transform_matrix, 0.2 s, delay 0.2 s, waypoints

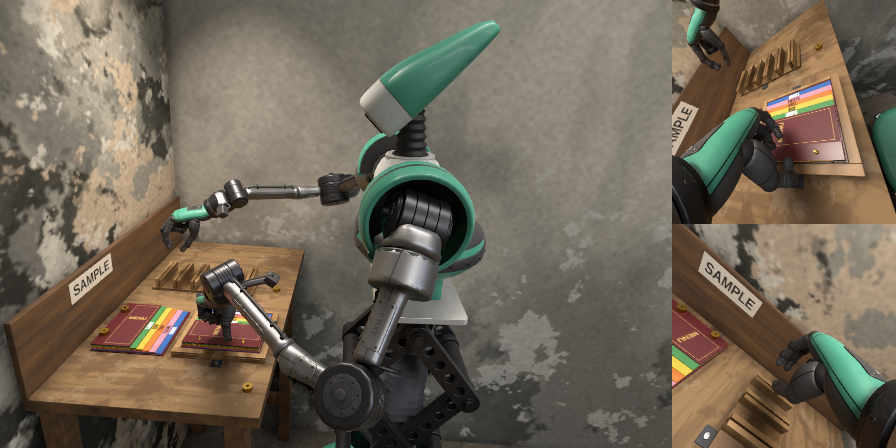R 606 -182 998, 33 6 -94, 93 17 34, 21, tips 15 29 125, 24 65 125, 6 65 125, -10 40 66, -21 39 60. L 398 85 913, 1 -1 -100, -41 91 -1, 19, tips 18 -23 108, 16 -72 110, 6 -43 75, -10 -40 66, -21 -39 60. Base. Camera 144 908 1500, 2 -94 -35, -100 -4 6
right matrix: -0.183 0.926 0.331 0.606 0.983 0.172 0.062 -0.182 0.000 0.337 -0.941 0.998; gripper: 0.021; thumb: 0.015 0.029 0.125; index: 0.024 0.065 0.125; middle: 0.006 0.065 0.125; ring: -0.010 0.040 0.066; little: -0.021 0.039 0.060
left matrix: -0.910 -0.414 0.006 0.398 -0.414 0.910 -0.007 0.085 -0.002 -0.009 -1.000 0.913; gripper: 0.019; thumb: 0.018 -0.023 0.108; index: 0.016 -0.072 0.110; middle: 0.006 -0.043 0.075; ring: -0.010 -0.040 0.066; little: -0.021 -0.039 0.060
base: 0.000 0.000 0.000

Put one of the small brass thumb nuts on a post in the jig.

right matrix: -0.183 0.925 0.333 0.605 0.983 0.172 0.062 -0.181 0.000 0.338 -0.941 0.999; gripper: 0.022; thumb: 0.015 0.028 0.124; little: -0.021 0.040 0.059
left matrix: -0.883 -0.469 -0.002 0.373 -0.469 0.883 -0.004 0.120 0.004 -0.003 -1.000 0.935; gripper: 0.018; thumb: 0.017 -0.024 0.107; index: 0.017 -0.070 0.108; ring: -0.010 -0.041 0.066
